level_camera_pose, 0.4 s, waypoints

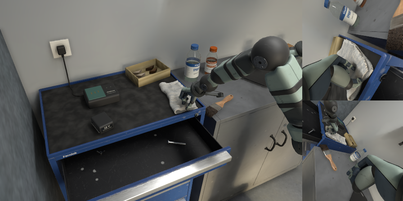R 536 525 906, -16 98 9, -86 -18 47, 0, tips 18 37 68, 15 40 105, 5 36 62, -8 34 56. L 154 668 833, -26 96 -8, 31 0 -95, 16, tips 12 -19 104, 12 -59 105, 5 -36 62, -8 -34 55. Camera 806, 0 61 79, 100 0 0
R634631477484598509414482547000t500500500i500500500m500500500r500500500 L538667458474596492531500405016t500500500i500500500m500500500r500500500

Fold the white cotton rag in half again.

Rt500501499 L538668459474596491531499405007t501494500i501507500
